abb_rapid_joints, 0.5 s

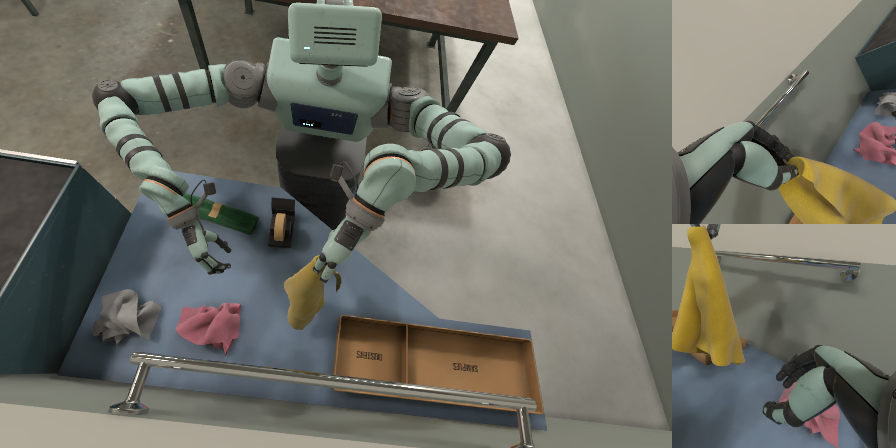R joints 81 84 -57 112 100 -40 61, 593 -174 171, 2 59 -81, 98 16 14, 30, tips 13 18 104, 18 60 105, 3 61 105. L joints 126 58 -72 87 106 -76 67, 639 50 350, 17 -19 -97, -92 33 -23, 0, tips 14 -35 103, 18 -47 105, 3 -47 104. Torso joints 119. Base. Camera 810 32 875, -44 5 -90, -11 99 11
T_ROB_R: MoveAbsJ [81.4,84.4,-57.2,111.7,99.8,-40.0,61.3], vmax, fine, tool0;
T_ROB_R: g_MoveTo 29.5;
T_ROB_R: Set_thumb [12.5,18.4,104.1];
T_ROB_R: Set_index [18.2,60.3,105.2];
T_ROB_R: Set_middle [3.3,60.8,105.2];
T_ROB_L: MoveAbsJ [126.0,58.0,-71.9,87.3,106.0,-76.1,67.4], vmax, fine, tool0;
T_ROB_L: g_MoveTo 0.0;
T_ROB_L: Set_thumb [13.5,-34.6,103.4];
T_ROB_L: Set_index [18.1,-47.4,104.9];
T_ROB_L: Set_middle [3.1,-46.6,104.3];
Set_torso [118.9];
Set_base [0.0,0.0,0.0];

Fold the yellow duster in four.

T_ROB_R: MoveAbsJ [81.5,84.3,-57.2,111.6,99.8,-40.1,61.3], vmax, fine, tool0;
T_ROB_R: g_MoveTo 29.3;
T_ROB_R: Set_thumb [12.7,19.0,104.1];
T_ROB_R: Set_index [18.2,60.4,105.2];
T_ROB_L: MoveAbsJ [132.3,59.8,-70.8,87.5,110.5,-81.6,74.4], vmax, fine, tool0;
T_ROB_L: Set_thumb [14.6,-44.3,99.7];
T_ROB_L: Set_index [17.4,-39.6,101.9];
T_ROB_L: Set_middle [3.3,-44.5,103.3];
